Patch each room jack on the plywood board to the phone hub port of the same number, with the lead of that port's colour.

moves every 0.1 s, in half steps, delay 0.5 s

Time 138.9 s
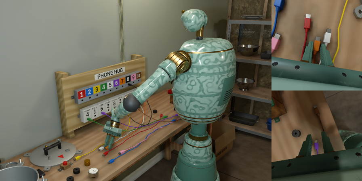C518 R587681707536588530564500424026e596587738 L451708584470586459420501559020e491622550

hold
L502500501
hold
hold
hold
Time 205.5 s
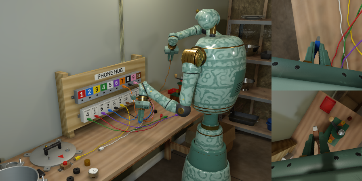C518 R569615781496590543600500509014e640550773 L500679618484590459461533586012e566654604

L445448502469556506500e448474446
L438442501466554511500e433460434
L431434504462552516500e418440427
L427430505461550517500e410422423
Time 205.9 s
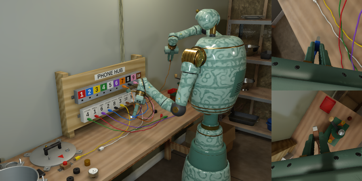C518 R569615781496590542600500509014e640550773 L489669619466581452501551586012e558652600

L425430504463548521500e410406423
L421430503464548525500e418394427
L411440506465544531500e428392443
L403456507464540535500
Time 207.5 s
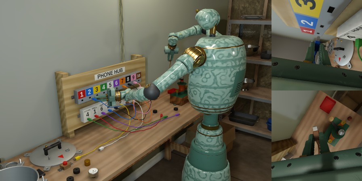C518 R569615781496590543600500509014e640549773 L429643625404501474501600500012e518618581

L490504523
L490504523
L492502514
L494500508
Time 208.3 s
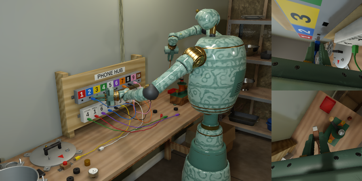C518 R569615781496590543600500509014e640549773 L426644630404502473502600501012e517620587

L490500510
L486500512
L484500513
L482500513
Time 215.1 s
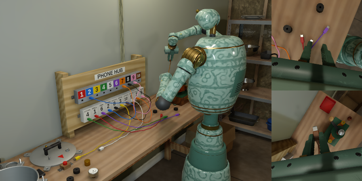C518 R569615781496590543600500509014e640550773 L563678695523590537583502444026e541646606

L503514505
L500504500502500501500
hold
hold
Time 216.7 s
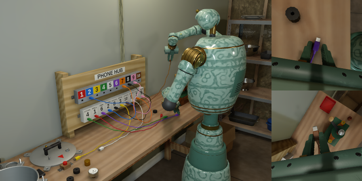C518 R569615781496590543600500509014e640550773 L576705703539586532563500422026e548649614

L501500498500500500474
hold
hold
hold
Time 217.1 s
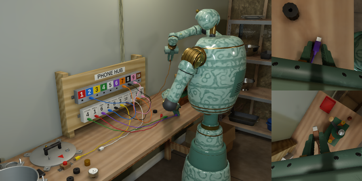C518 R569615781496590543600500509014e640550773 L575707703539586532563500422026e549649614

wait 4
L500486500500498500500
L498470499500494500500
L494444498500488500500e494498485
L485420493500480500500e489496478
L461406482500468500500
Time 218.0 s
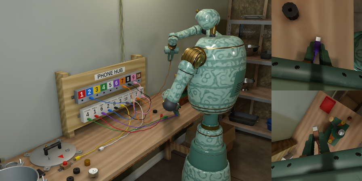C518 R569615781496590543600500509014e640550773 L576707703539586532563500422014e549649614

L437402470500458497500
L419406464500452497500
L406412464500450500500
L398416467500450500500e461470456
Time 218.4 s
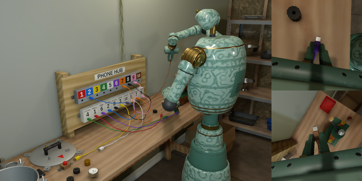C518 R569615781496590542600500509014e640550773 L574699703536586535568501427014e547649611

L394418472500452500500e461468466
L393420474500452500500
L390422474500450500500
L389424473500450500500
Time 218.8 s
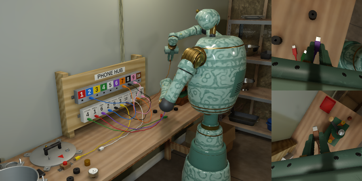C518 R569615781496590542600500509014e640550773 L560678696524586544587500452014e539644600

L388426470502452501500
L388430464502450501500e463452476
L386436457502446501500e470454474
L385448452500442500500e476458473
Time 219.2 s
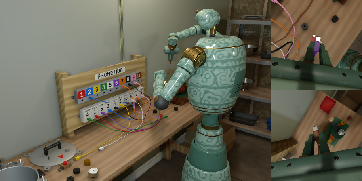C518 R569615781496590542600500509014e640550773 L538661690507586550599500485014e529636593

L381462451500440500500
L375486464500442503500
L374508482500446503500
L387518497500456503500
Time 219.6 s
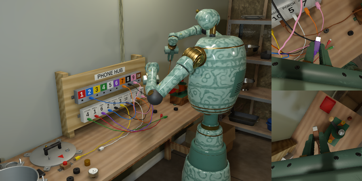C518 R569615781496590542600500509014e640550773 L514646683489586550597500523014e521625587

L405520506500466503500
L436514513500480503500
L463506514
L487502510500498500500
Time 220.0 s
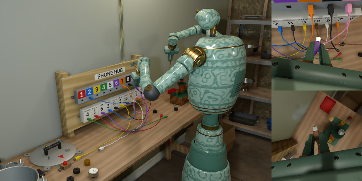C518 R569614781496590543600500509014e640550773 L488640674469586541579500561014e518620586

hold
hold
hold
hold
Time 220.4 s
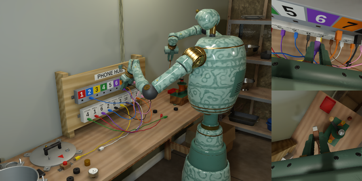C518 R569615781496590543600500509014e640550773 L470643675460585534564500576014e516621594

hold
hold
hold
L496500502
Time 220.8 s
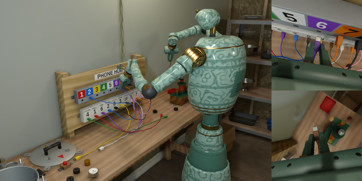C518 R569615781496590543600500509014e640550773 L469644676460585534564500577014e516622594

L491500505
L489500507
L489500507
L489502507502500501500
L489504507
L491502508
L490498510
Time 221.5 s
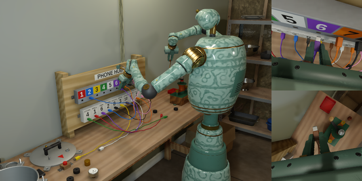C518 R569615781496590543600500509014e640550773 L467644677460585534564500577014e516622596

L488500511
L486500512
L484500513
L483500515
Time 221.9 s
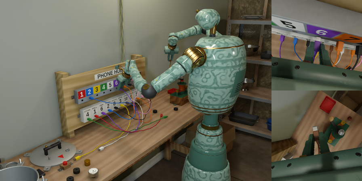C518 R569614781496590543600500509014e640550773 L465644679460585534564500577014e516622598

L479500517
L479500517
hold
L480502515
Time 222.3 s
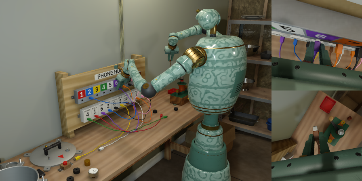C518 R570614780496590543600500509014e640550773 L464644680461586533564500577014e515621600

hold
hold
L492502507
L501502498
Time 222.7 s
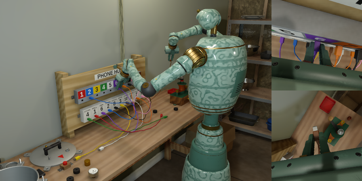C518 R570614780496590543600500509014e640550773 L463644680462587532564500577014e514621602

L504502498503500505500e510512487
hold
hold
hold
L503500500
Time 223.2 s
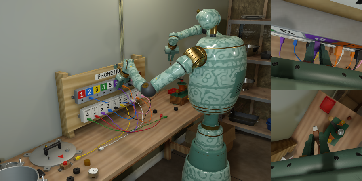C518 R569615781496590543600500509014e640550773 L463644680460586533564500577014e515621600

hold
L504500498501500498512
hold
L501498498500500500500
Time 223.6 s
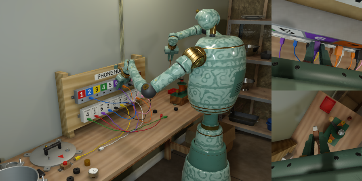C518 R569615781496590543600500509014e640550773 L463644680459585534564501577014e515622600

hold
L501498498
L507490495
L517478488
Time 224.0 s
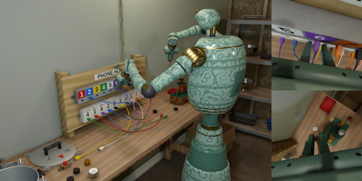C518 R569615781496590543600500509014e640550773 L464644680459585534564500577026e516622600

L536462480500506500500
L559456478500514500500
L591470485498528499500
L618492499498544499500
L632508508498554499500
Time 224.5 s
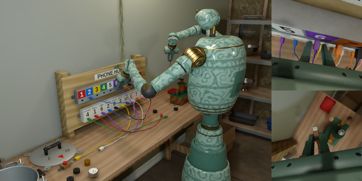C518 R569615781496590542600500509014e640550773 L464643679459585534564500577026e515622599

L637516512498558496500e519516477
L633532522498562496500
L623552532497564498500
L616568534498562499500
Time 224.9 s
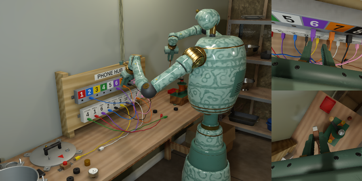C518 R569615781496590542600500509014e640550773 L479636676464585539575501567026e516619590

L611576527498556499500e544552512
L610580516498552499500e551552507
L606584508500548500500e553548501
L594592511500548500500e550544504
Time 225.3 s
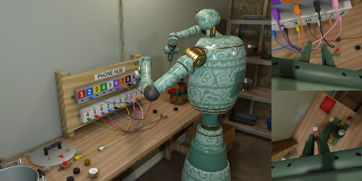C518 R569615781496590543600500509014e640550773 L507641680484586549596501530026e521625587

L579600519498550499500e546540516
L562606529498550499500e538534533
L548608533500548500500e530530542
L537594527499542502500e524524540
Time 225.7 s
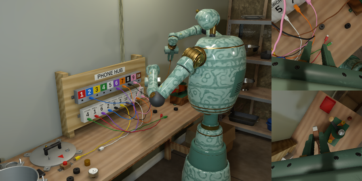C518 R569615781496590543600500509014e640550773 L530658685505586550599501489026e531636589

L529576515499534502500
L519552508500524500500
L512532504500514500500
L504514501
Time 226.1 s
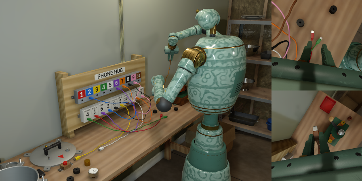C518 R569614781496590543600500509014e640550773 L546680690523587545589500454026e539643595

hold
hold
hold
hold
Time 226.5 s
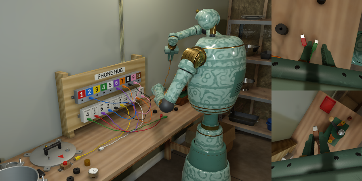C518 R569615781496590543600500509014e640550773 L552695694532587538576500436026e542646601

hold
L498498499
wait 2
L500500500
hold
L500500500502500501496
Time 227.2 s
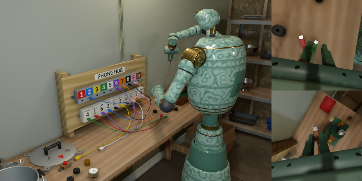C518 R569615781496590542600500509014e640550773 L552696694532587537576500435026e542646601

L500508500502502501500
L498518499
L496530499
L494536498501502498500
L497534498
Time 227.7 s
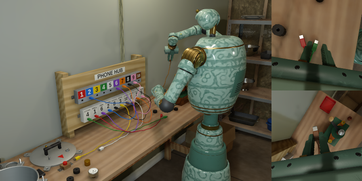C518 R569615781496590543600500509014e640550773 L552696694532587538576500435022e542646601

L498530499
L500524500
L501518498
L501510498
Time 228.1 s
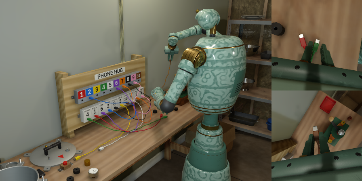C518 R569615781496590543600500509014e640550773 L551702694533587538575500434022e543646601

hold
hold
L500498500500500500478
hold
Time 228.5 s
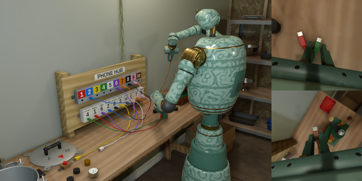C518 R569615781496590543600500509014e640550773 L551707693533586538575500433022e545647602

hold
hold
hold
hold
hold
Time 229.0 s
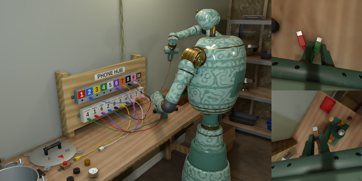C518 R569615781496590543600500509014e640550773 L551707693533586538575500433015e545647602

hold
L508492493500498500500
L517482485500496500500
L525464472500490500500
L522446459500482500500e512494440
L495426448501472498500e502482427
L462414444501464498500e485468422
L434412448501460498500e473458428
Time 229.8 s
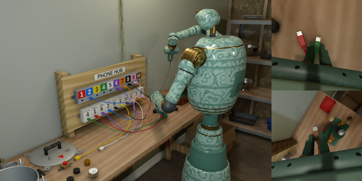C518 R569615781496590542600500509014e640550773 L552706693533586538575500434014e545647600

L418416452501460498500e469454437
L407418457501460498500
L404420460501460498500
L402420463503460500500
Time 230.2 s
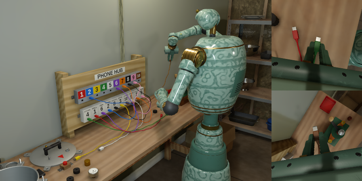C518 R569615781496590542600500509014e640550773 L553693683526586543585501447014e545643585

L400422462503460500500e467442461
L402422460503460500500e471440462
L401422457503460500500e471434462
L404424454502458501500e476432466
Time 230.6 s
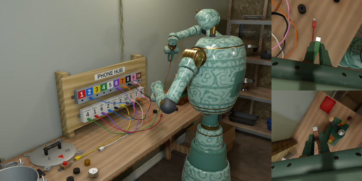C518 R569615781496590542600500509014e640550773 L535676673513586550597500474014e538632573

L402428453502456501500e481434469
L395432455502454501500e482440478
L390442458502454501500e481454492
L382456465502452501500e481474505
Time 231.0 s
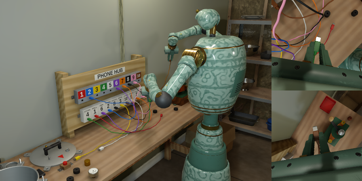C518 R569615781496590542600500509014e640550773 L515659665498585553600500503014e531619564

L376472473502452501500e477494523
L373492483500454503500e475520541
L375512493500456503500
L391520502500464503500
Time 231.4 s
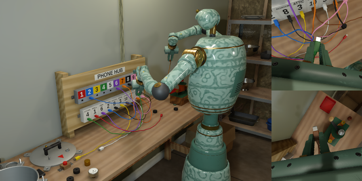C518 R569614781496590543600500509014e640550773 L493644655481584551594500535014e527607559

L411518509500474503500
L439512513500484503500
L466506514
L487502510
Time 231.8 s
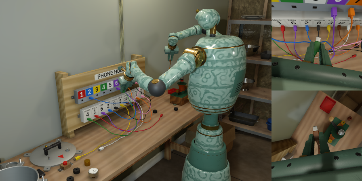C518 R569615781496590543600500509014e640550773 L467640649465584542576499564014e522609567

L498502506499500502500
L502500501
hold
hold
